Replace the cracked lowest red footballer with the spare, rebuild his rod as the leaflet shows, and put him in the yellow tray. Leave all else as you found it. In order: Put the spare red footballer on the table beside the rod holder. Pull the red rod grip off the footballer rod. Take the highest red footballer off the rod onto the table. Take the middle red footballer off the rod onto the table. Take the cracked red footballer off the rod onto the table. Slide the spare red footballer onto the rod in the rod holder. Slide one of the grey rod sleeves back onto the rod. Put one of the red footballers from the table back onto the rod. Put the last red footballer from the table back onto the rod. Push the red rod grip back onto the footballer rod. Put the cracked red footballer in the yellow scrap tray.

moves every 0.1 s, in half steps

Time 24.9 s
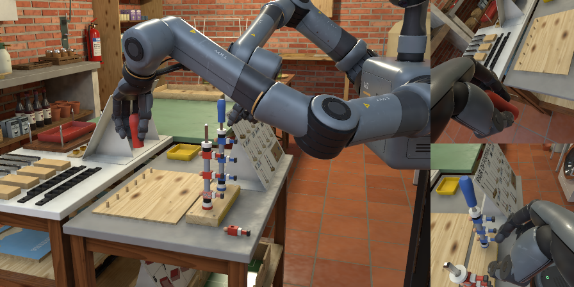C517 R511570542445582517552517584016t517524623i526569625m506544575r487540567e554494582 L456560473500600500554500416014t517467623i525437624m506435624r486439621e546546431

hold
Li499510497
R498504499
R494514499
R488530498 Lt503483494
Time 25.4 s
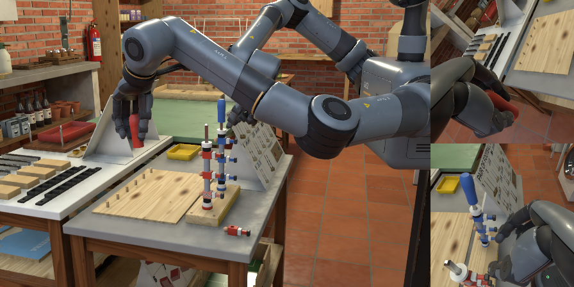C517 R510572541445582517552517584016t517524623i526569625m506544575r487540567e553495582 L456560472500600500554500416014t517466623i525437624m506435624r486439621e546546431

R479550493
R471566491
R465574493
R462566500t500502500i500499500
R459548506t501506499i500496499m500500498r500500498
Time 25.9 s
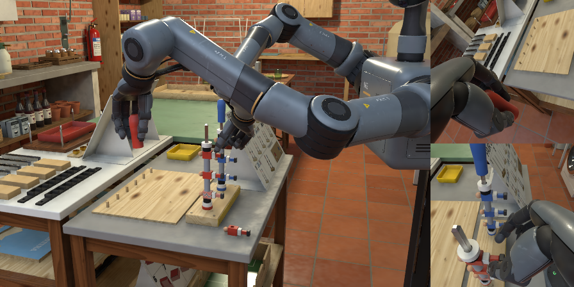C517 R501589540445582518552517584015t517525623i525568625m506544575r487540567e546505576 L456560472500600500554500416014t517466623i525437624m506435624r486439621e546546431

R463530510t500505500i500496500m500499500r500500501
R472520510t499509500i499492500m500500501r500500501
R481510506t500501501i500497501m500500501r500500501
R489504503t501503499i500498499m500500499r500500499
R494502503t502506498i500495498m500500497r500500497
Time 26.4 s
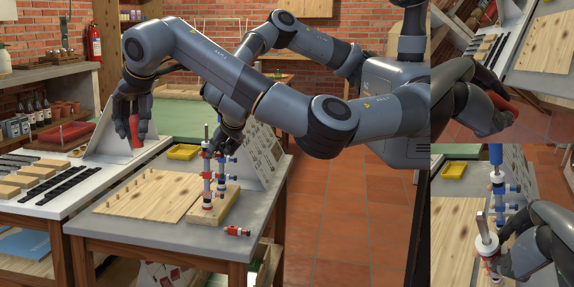C517 R495593542445582517552517584006t517530623i525562624m506544574r487540566e544509575 L456560472500600500554500416014t517466623i525437624m506435624r486439621e546546431

Rt501505498i500497498
R499500502t501503499i500499499m500500497r500500497
Rt501504499i500498499m500500497r500500497
Rt501506499i500496499m500500497r500500497
Rt502508498i500494499m500500497r500500497
Rt502509497i500493498m500500497r500500497
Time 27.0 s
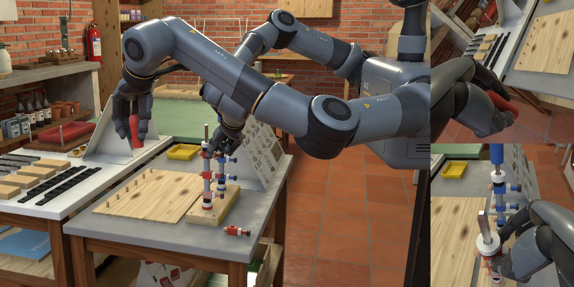C517 R495593542445582517552517584004t516532623i525561623m506544569r487540561e544509575 L456560472500600500554500416014t517466623i525437624m506435624r486439621e546546431

R499494502m500500497
R499482502t502511497i499491497m500500497r500501497
R500462500m500500497
R501438503
R501422503t503510498m500501498r500501499
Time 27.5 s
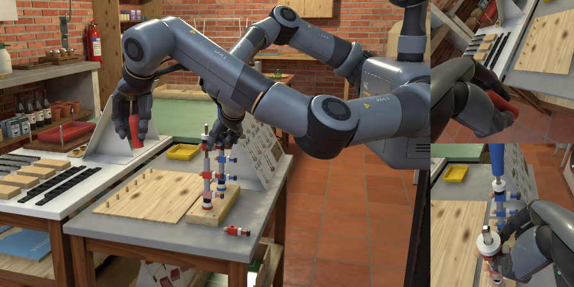C517 R495585542445582517552517584003t515532622i525561624m506544564r487541557e546505577 L456560472500600500554500416014t517466623i525437624m506435624r486439621e546546431

R499416502t503509498i499492498
R499416502t503511497i499492497r500501499e525462504
R499420502i499491497
R504430500t504511497i499490497
R513444498t503509498i499492498
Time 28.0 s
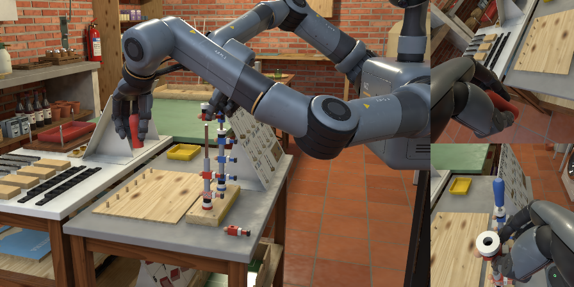C517 R495564542445582517552517584004t516533623i525561624m506545563r486542556e552496580 L456560472500600500554500416014t517466623i525437624m506435624r486439621e545546431

R531466492t503505499i500495499
R557488482t502503500i499496499m500500501r500500501e517478498
R578510475e523470485
R589526472t501505499m500500502r500500502e521474482
R583546475t501507498i499494498m500500501r500500501e505492482
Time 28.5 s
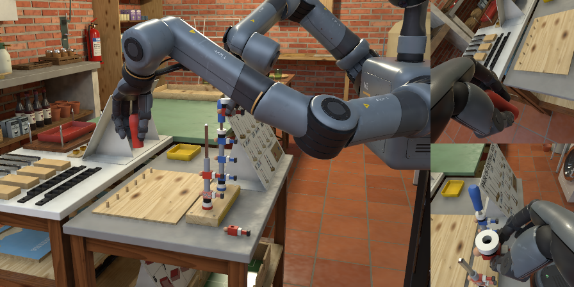C517 R509561538445582517551517584005t517532623i525561625m506545564r486543557e558489578 L456560472500600500554500416014t517466623i525437624m506435624r486439621e545546431

R561572482t501508498i499493498e487514477
R538594488t502509498i499491497m500500499r500500499e474530473
R518602496t502510497i499490496e467540472
R509604500t502511497i499489496e467546472
R507604499m500500499e463558476
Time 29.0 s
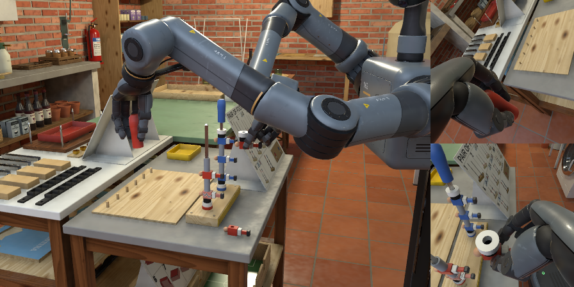C517 R521587534445582518552517584004t516533623i525561624m506545564r486542557e551497571 L456560472500600500554500416014t517466623i525437624m506435624r486439621e546546431

R507604499e462564478
R505604498
R503600499
R500596500
R496590503498500499500
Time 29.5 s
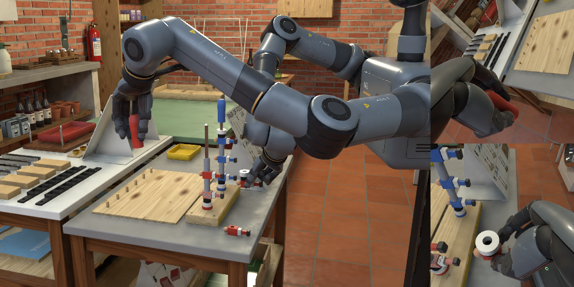C517 R522613534445582518552517584004t516533623i525561624m506545563r486542557e543515563 L456560472500600500554500416014t517466623i525437624m506435624r486439621e546546431

R491584504
R488576505
R486570506
R487558504e490554502
R490540502e490550515
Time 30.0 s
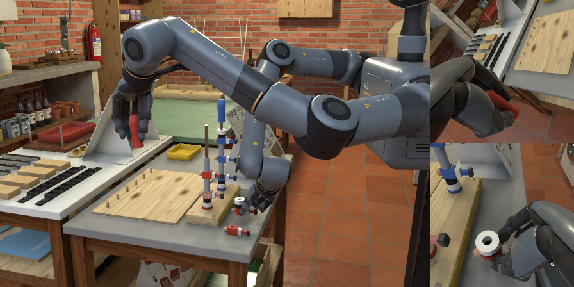C517 R518636535445582518552517584004t516533623i525561624m506545563r486542557e540531560 L456560472500600500554500416014t517466623i525437624m506435624r486439621e546546431

R494522503t503509497i499491497e493530517
R498508504t503505499i500495499e497512510
Rt503504499i500496499m500500501
Rt502504499r500500501
Rt501504499m500500502
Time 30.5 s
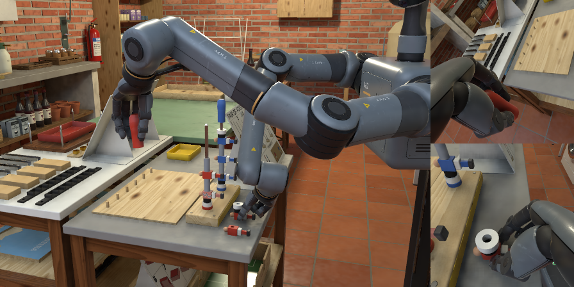C517 R517639536445582517552517584005t518532623i525562625m506545564r486542557e539536562 L456560472500600500554500416014t517466623i525437624m506435624r486439621e546546431

hold
R500500500
hold
R500502500
R501504498
R501504498
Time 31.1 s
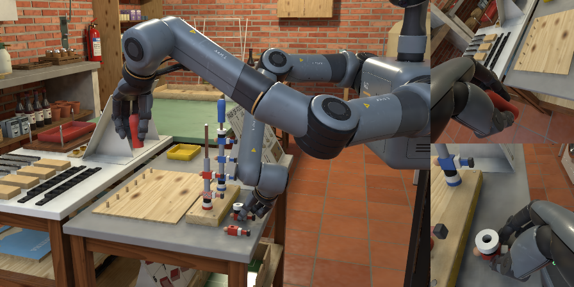C517 R517639536445582517552517584005t518532623i525562625m506545565r486543558e539536562 L456560472500600500554500416014t517466623i525437624m506435624r486439621e546546431

R500504500
R500504500e498510508
R500504500e497516510
R500504500e497518510
R501504498
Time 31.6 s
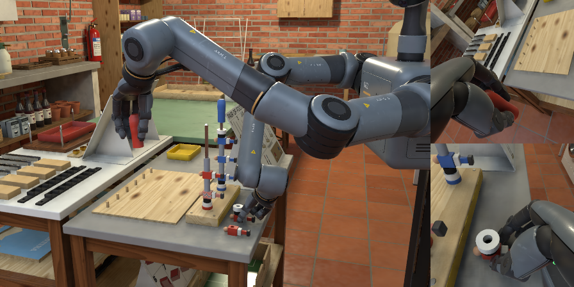C517 R517640536445582518552517584005t518532623i525561624m506545565r486543558e538539563 L456560472500600500554500416014t517466623i525437624m506435624r486439621e546546431

R503504499
R500498500
R500498500t500505499
hold
Rt500506499i500495499
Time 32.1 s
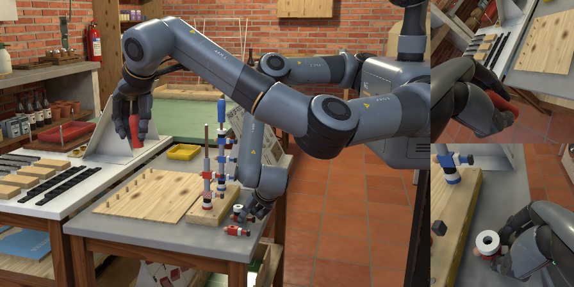C517 R517640535445582517552517584005t517531623i525561624m506545565r487543558e538539564 L456560472500600500554500416014t517466623i525437624m506435624r486439621e546546431

hold
hold
Rt501504499i500496499
R500498500t500501500i500499500 Lt501484494m500508496
Rt500499500i500501500
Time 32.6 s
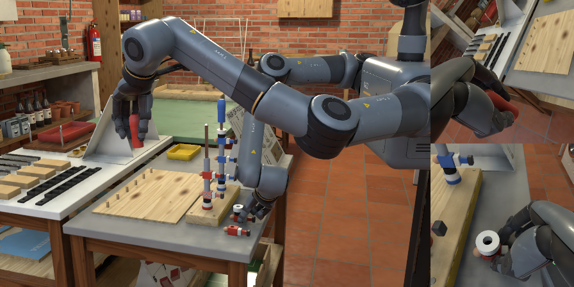C517 R517640535445582517552517584006t516531624i525562625m506545565r486543558e538539564 L456560472500600500554500416014t517467623i525437624m506435624r486439621e546546431

Rt500498500i500501500
Rt500498500i500502500 Lt503481493
Rt500497500i500503500 Lt502487496i500507498m500507498
Rt501494500i501506500m500500502r500499502
Rm500499505r500499505
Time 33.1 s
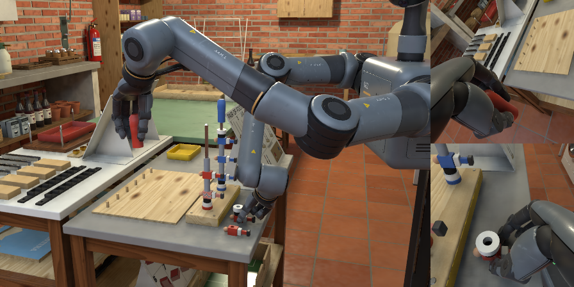C517 R517640535445582517552517584013t517526624i525567625m506545567r487542559e538539564 L456560472500600500554500416014t516467623i525437624m506435624r486439621e546546431

Rm500499507r500498506 Lm500507497
Rr500499505
R507494499m500500504r500499504
R518488496
R534472491m500500502
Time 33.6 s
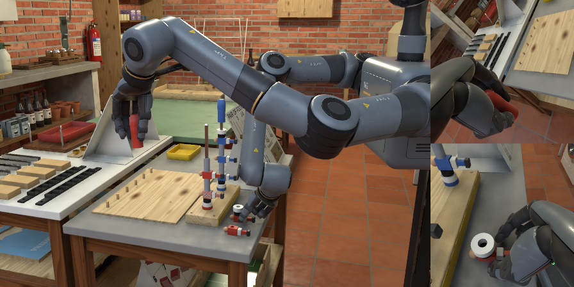C517 R520638535445582517552517584016t517524624i526569625m506544574r487540566e538538564 L456560472500600500554500416014t516467623i525437624m506435624r486439621e546546431

R551456484r500500501
R543436486
R519418494
R493406501
R474402507
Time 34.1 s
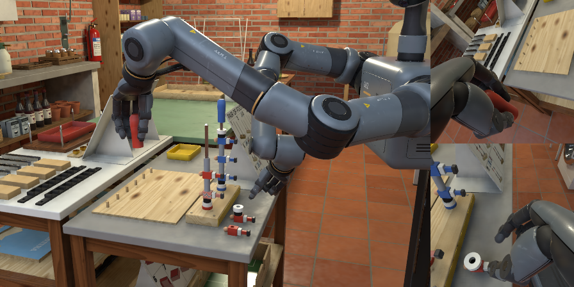C517 R525617533445582517552517584016t517524624i526569625m506544575r487540567e539525567 L456560472500600500554500416014t516467623i525437624m506435624r486439621e546546431

R460408513
R449416516
R433444521
R417482525t500501500i500499500 Lt503487496
R415510525
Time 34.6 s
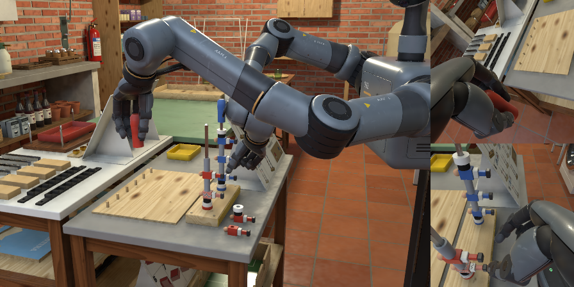C517 R508603538446582517552517584015t517524624i525568625m506544575r487540567e542516575 L456560472500600500554500416014t517467623i525437624m506435624r486439621e546546431

R424524524
R442528520t500506500i500495500
R459524515t500511500i499489500
R473516509t500504499i500497499
R485508503t500508498i499493498m500500498r500500498
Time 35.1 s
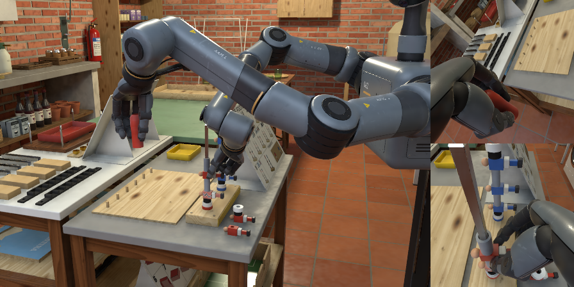C517 R495609542446582517552517584006t516531624i525562625m506544575r487540567e540521575 L456560472500600500554500416014t517467623i525437624m506435624r486439621e546546431

R494504503t501511496i499490496m500500497r500500497
Rt502512497m500500497
Ri499490497m500500497r500500497
Rm500500497r500500497
Rt503511497m500500497r500500497
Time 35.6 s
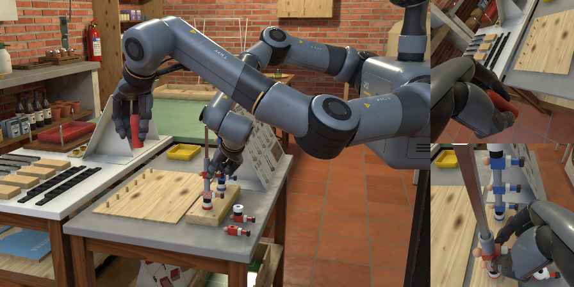C517 R495609542445582517552517584003t516532623i525560624m506544570r487540562e540521575 L456560472500600500554500416014t517467623i525437624m506435624r486439621e546546431

Rm500500497r500500497
hold
R497494501m500500497r500501497
R497482501
R499460502i499490496m500500497
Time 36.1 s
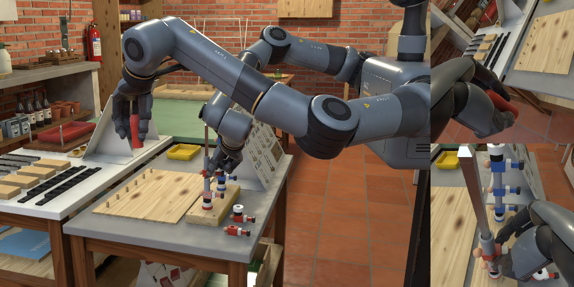C517 R495606542446582517552517584003t515532623i525560624m506544566r487541558e540521576 L456560472500600500554500416014t517467623i525437624m506435624r486439621e546546431

R499434502t504511497m500501498r500501499
R497412501
R497398501
R496396503e526444511
R496400503502500501500
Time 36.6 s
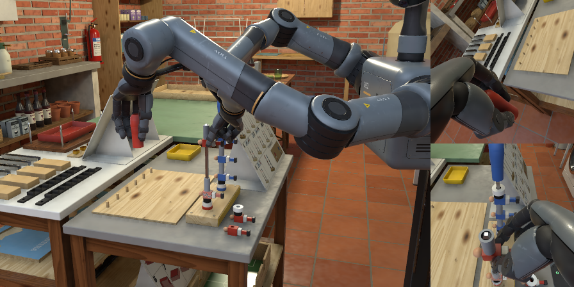C517 R495582542446582517552517584004t515532623i525560624m506545564r487542557e545508580 L456560472500600500554500416014t517467623i525437624m506435624r486439621e546546431

R496406503
R496412503
R498422504e529454497
R504432502e529454492
R524452497e529460497
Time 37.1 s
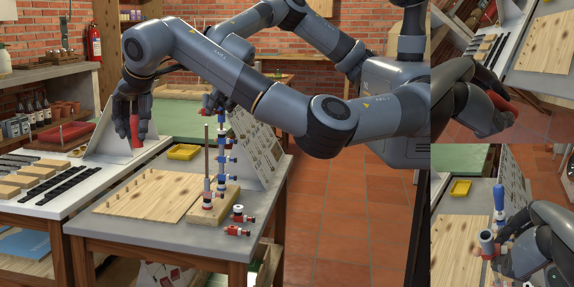C517 R496561542445582517552517584004t516532623i525560624m506545564r487542557e552496581 L456560473500600500554500416014t517467623i525437624m506435624r486439621e545546431

R552480495e530462502
R576502497e527468509
R593514499e521478516 Lt501487495m500505498
R593534503e512490515
R582558507e500502509
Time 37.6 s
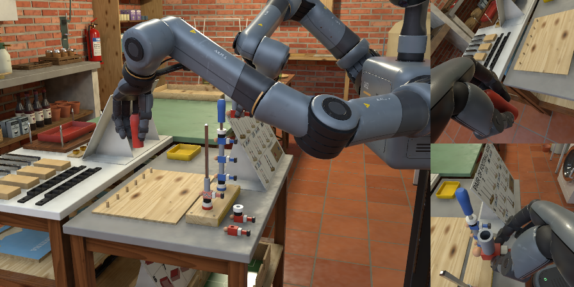C517 R518565542445581517551517584004t516532623i525560624m506545564r487542557e558489583 L456560472500600500554500416015t517467622i525437624m506435624r486439621e546546431

R557580512e486516502 Lt501485496i499509497m500507498r500501500
R534596518e475528496
R518602521e470536493
R514602521e463546492 Lt502484495
R516604522e462554496 Lt503485495
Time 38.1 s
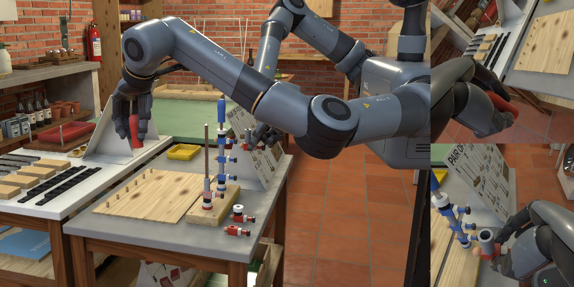C517 R525592547445582518552516584004t516532623i525560624m506545564r487542557e551497582 L456560472500600500554500416014t516467623i525437624m506435624r486440621e546546431

R514604521
R512602520 Lt502486496i499508498
R509598518498500499500
R504594518 Lt502487496m500506498
R497588514 Li500507498
